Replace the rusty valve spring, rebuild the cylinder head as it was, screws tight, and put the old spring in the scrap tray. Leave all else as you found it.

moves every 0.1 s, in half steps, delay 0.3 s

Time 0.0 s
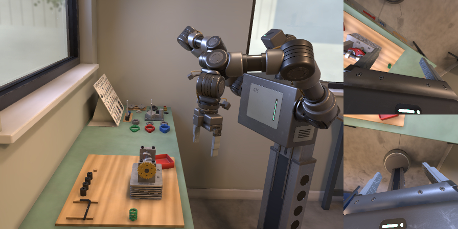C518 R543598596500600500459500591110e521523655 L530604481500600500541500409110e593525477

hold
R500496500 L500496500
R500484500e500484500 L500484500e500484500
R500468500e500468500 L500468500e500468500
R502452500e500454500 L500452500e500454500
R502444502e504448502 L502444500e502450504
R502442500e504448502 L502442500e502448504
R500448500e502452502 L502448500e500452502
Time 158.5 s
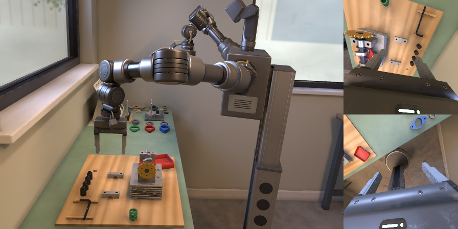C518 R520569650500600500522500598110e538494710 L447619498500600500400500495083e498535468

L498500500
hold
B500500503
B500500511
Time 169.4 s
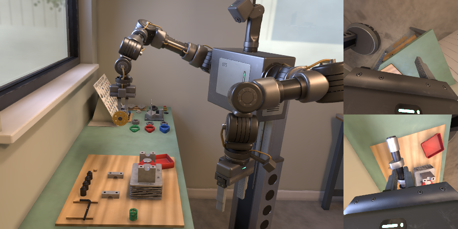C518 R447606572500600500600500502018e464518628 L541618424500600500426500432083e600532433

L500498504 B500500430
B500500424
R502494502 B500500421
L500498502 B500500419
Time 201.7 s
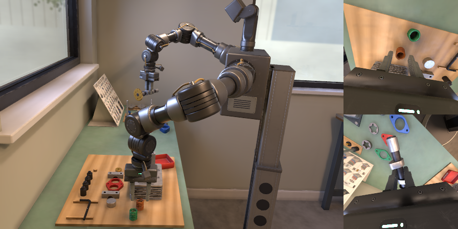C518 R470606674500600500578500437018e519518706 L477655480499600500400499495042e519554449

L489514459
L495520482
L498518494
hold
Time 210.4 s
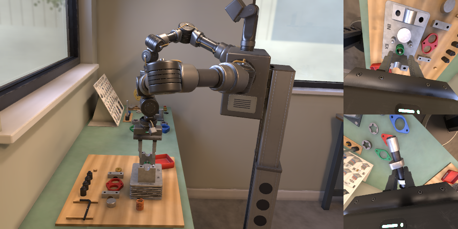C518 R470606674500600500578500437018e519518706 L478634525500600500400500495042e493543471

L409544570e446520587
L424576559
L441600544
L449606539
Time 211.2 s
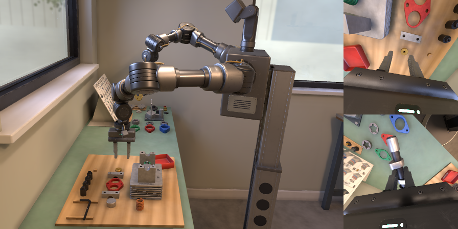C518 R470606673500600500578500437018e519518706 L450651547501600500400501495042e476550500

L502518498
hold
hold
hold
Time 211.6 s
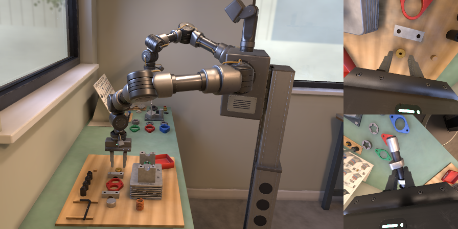C518 R470606674500600500578500437018e519518706 L446662550500600500400500495042e474559506

hold
hold
hold
hold
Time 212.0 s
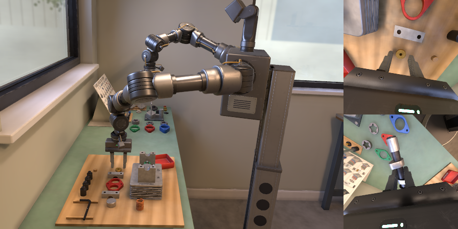C518 R470606674500600500578500437018e519518706 L446662550500600500400500495042e474559506

L500506498
L500512498
L502516498
L502514500
L502510500
hold
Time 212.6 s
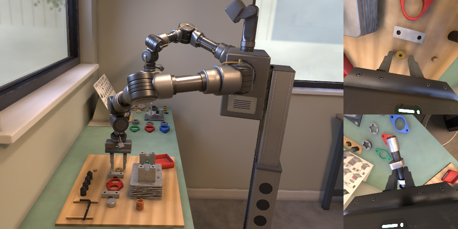C518 R470606674500600500578500437018e519518706 L446664550500600500400500495042e474560506

hold
L500500500500500500474
hold
hold
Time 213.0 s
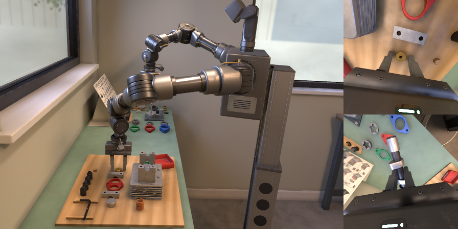C518 R470606674500600500578500437018e519518706 L446665550500600500400500495042e474562507

hold
hold
hold
L502488498e500484498
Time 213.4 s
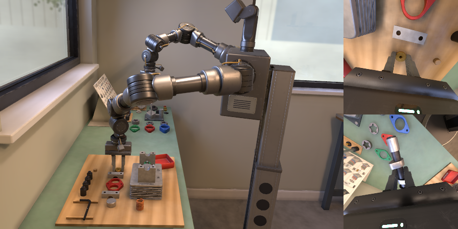C518 R470606674500600500578500437018e519518706 L446666550500600500400500495028e474562507

L504476498
L506450496
L517430489
L532406476
L548396463
L559390454e533428422
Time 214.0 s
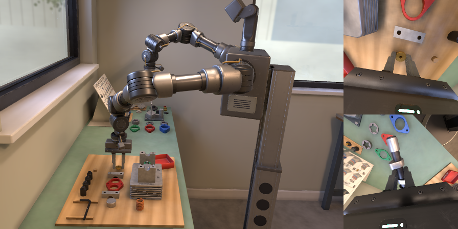C518 R470606674500600500578500437018e519518706 L447662549500600500400500495028e474558506

L565394448e539430422
L578416441e545448421
L589440432e554468413
L597474424e560490410
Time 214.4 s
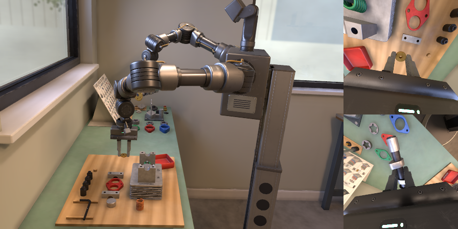C518 R470606674500600500578500437018e519518706 L454642544499600500400499495028e478546494

L595498426e560506416
L572524447e540520446
L540542471e518528473
L515540491e503526492
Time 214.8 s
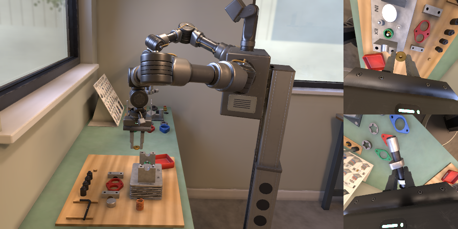C518 R470606674500600500578500437018e519518706 L470630531499600500400499495028e488539478

L502526498e498514500
hold
L502502500
hold
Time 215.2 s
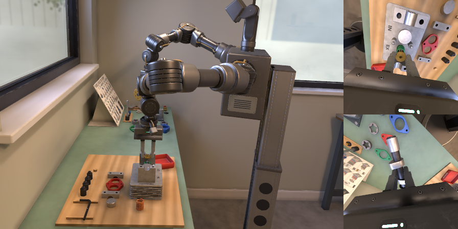C518 R470606673500600500578500437018e519518706 L480636524500600500400500495028e494543470

hold
hold
L500500500
hold
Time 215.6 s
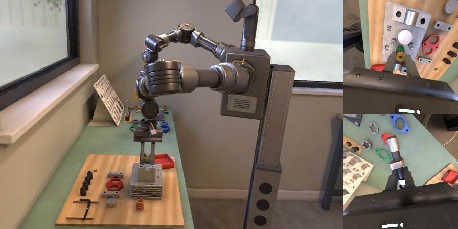C518 R470606674500600500578500437018e519518706 L480637524500600500400500495028e493544471

hold
hold
hold
L502500502
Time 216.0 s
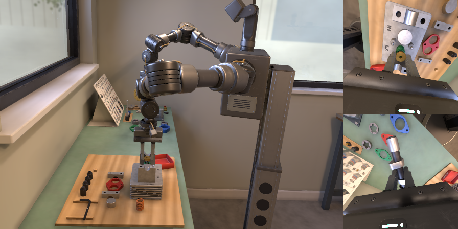C518 R470606674500600500578500437018e519518706 L480638524500600500400500495028e493544471

L502504502
L502508502
L500510500
L500510498
L502510498
L500514500
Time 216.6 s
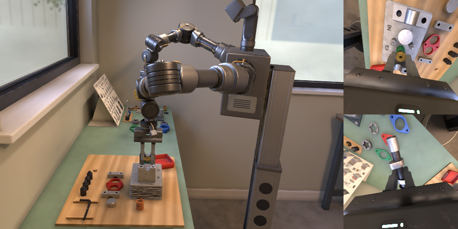C518 R470606674500600500578500437018e519518706 L480638524500600500400500495028e493544471

L500510500
hold
hold
L500502500500500500515
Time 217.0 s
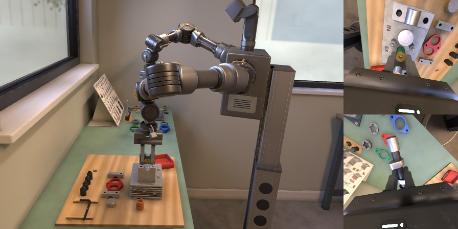C518 R470606674500600500578500437018e519518706 L480641524500600500400500495028e493546471

hold
hold
hold
L502498498
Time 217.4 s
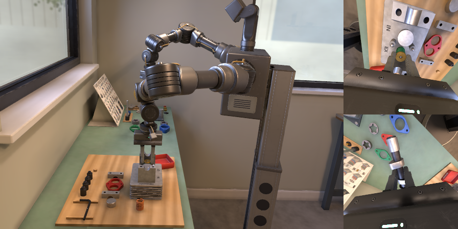C518 R470606674500600500578500437018e519518706 L480641524500600500400500495031e492546471

L502488498
L500476496
L489460483
L474452462500500500503
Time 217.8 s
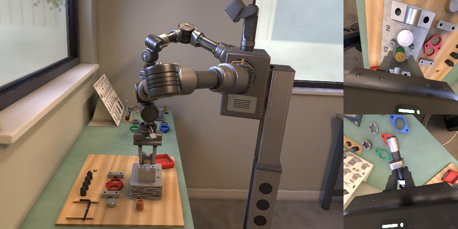C518 R470606674500600500578500437018e519518706 L480641524500600500400500495043e492546471

L450458433
L434470408500500500504
L425490393e541496461
L423508391e528502474
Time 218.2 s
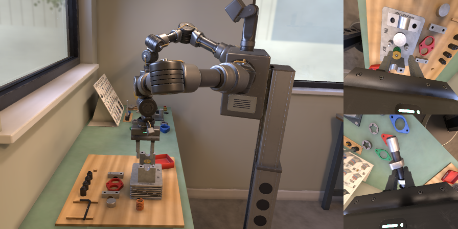C518 R470606674500600500578500437018e519518706 L476634520500600500400500495046e495543468

L432546405e507518492
L441578418e492532503
L450600431
L458604439
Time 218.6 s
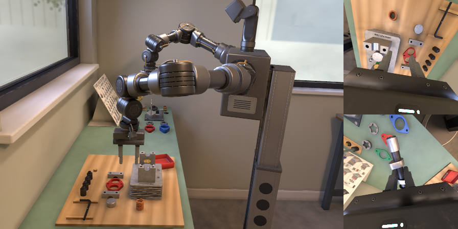C518 R470606673500600500578500437018e519518706 L462633500501600501400501495047e503542461

L469590456
L482574473
L491548487
L498528496
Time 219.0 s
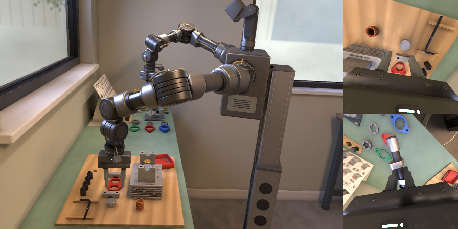C518 R470606674500600500578500437018e519518706 L452651487501600500400501495047e500549463

L500510500500498502500
hold
hold
hold
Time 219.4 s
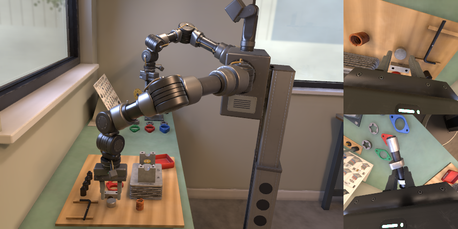C518 R470606674500600500578500437018e519518706 L450660484500600500400500495047e497555466

hold
L502498500
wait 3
L502506500
L502512498
L502518498
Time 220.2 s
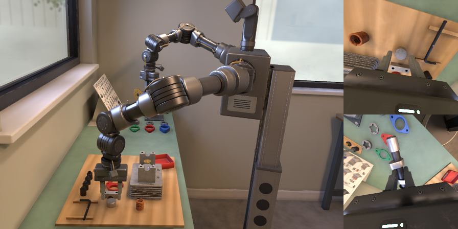C518 R470606674500600500578500437018e519518706 L451660485500600500400500495047e498555466

L502520500
L502518502
L502514500
L500508500
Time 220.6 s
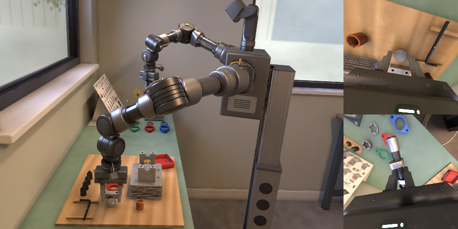C518 R470606674500600500578500437018e519518706 L451662484500600500400500495047e497556466

hold
hold
hold
L502500498500500500476
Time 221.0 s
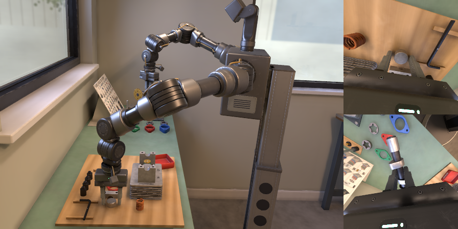C518 R470606674500600500578500437018e519518706 L451665485500600500400500495047e497558467

hold
hold
hold
hold
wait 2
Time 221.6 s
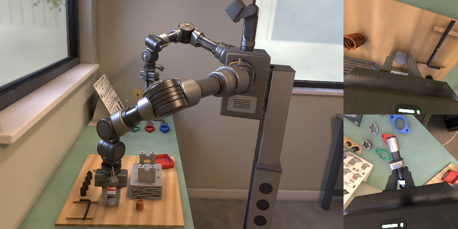C518 R470606674500600500578500437018e519518706 L451665484500600500400500495035e497558467

hold
L500490500
L502476502
L505448508e513470487
Re502500502 L515422517e517454479
L530398538
L544388557
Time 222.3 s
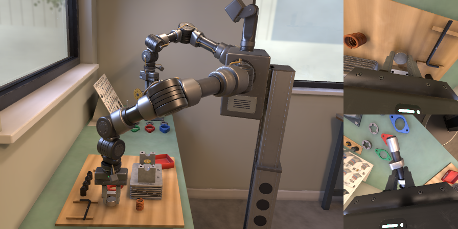C518 R470606674500600500578500437018e519518706 L451662485500600500400500495035e497557466

L552384569
L557392574
L566420588e500466502
L577454603e483472517
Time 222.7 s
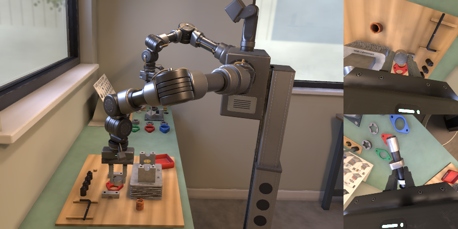C518 R470606674500600500578500437018e519518706 L457643493499600500400499495035e501548462

L585484612e463482538
L581502607e455490545
L561524580
L537542546
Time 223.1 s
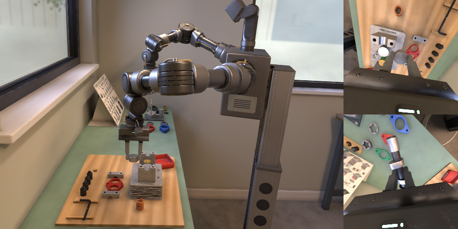C518 R470606674500600500578500437018e519518706 L469630510499600500400499495035e502541462

L517542519
L506528504502500500500
hold
L502502500
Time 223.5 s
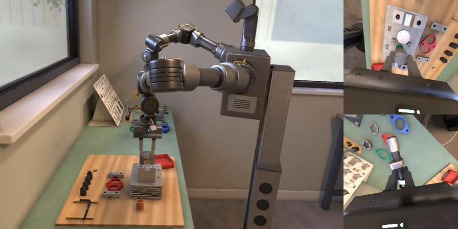C518 R470606674500600500578500437018e519518706 L480635524500600500400500495035e494542470

hold
hold
hold
hold
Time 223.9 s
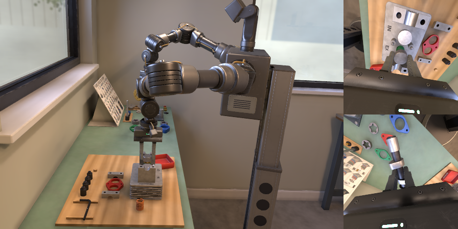C518 R470606673500600500578500437018e519518706 L480637524500600500400500495035e494544470

hold
hold
hold
hold
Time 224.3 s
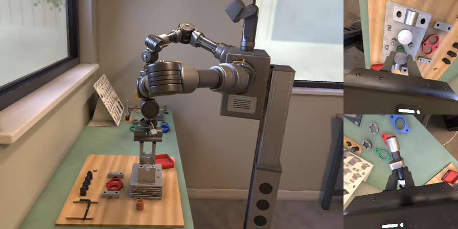C518 R470606674500600500578500437018e519518706 L480637524500600500400500495035e494544470

L502500500
L502502498
L502506498
L502508498
L502508500
L502508500
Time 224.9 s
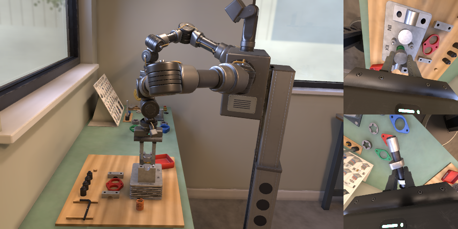C518 R470606674500600500578500437018e519518706 L480637524500600500400500495035e493544470

L502508500
L502510500
L502510500
L502510500
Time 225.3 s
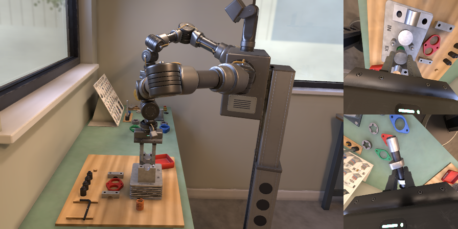C518 R470606674500600500578500437018e519518706 L480639524500600500400500495035e493545470

L500508500
L500508500
hold
hold
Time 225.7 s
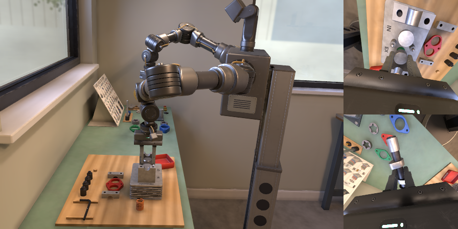C518 R470606674500600500578500437018e519518706 L480641524500600500400500495035e493547471

L502502498500500500514
hold
hold
hold
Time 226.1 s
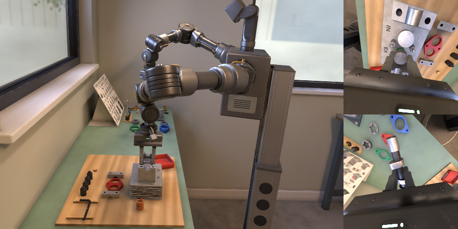C518 R470606674500600500578500437018e519518706 L480642524500600500400500495035e493547471

L502498500
L502492500
L502486500
L502478500
L496472498500502500508
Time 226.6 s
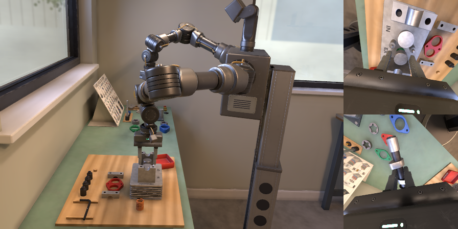C518 R470606674500600500578500437018e519518706 L480642524500600500400500495049e493547471

L474466494500510500500
L449468487500518500519
L413478480500524500500e493480510
L389496475500528500510e482488523
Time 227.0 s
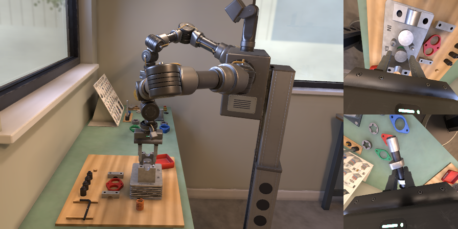C518 R470606674500600500578500437018e519518706 L480639524500600500400500495049e493545470

L383528474500532500500e472504534
L397560477500532502500
L425592481500532502503
L455606487500530502500
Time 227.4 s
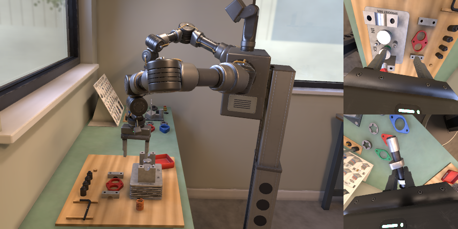C518 R470606674500600500578500437018e519518706 L465635521500600500400500510078e492542472

L480600493500524502500
L494580498500518502500
L502552500
L504528500
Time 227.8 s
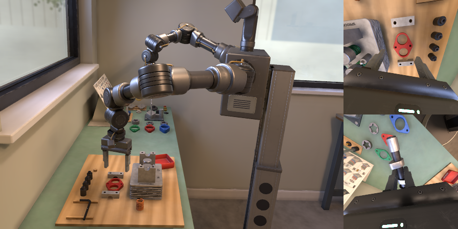C518 R470606674500600500578500437018e519518706 L449650517501600501405501530081e486549479

L502510500500500502500
hold
hold
hold
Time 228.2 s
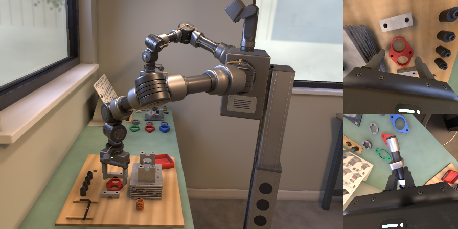C518 R470606674500600500578500437018e519518706 L448661517500600501408500538081e484556482

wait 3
L502508500
L500516500
L500522500
L500518500
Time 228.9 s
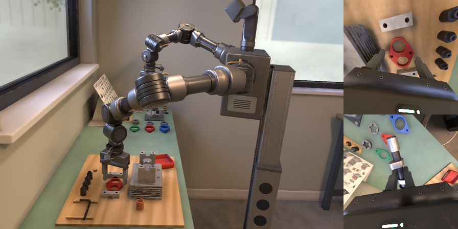C518 R470606674500600500578500437018e519518706 L448662517500600500407500538081e485557482

L500512500
L502506500
L502502500
hold
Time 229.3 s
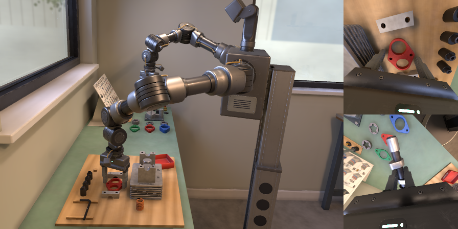C518 R470606674500600500578500437018e519518706 L448665517500600500407500538081e484559483

hold
L500500500500500500474
hold
hold
hold
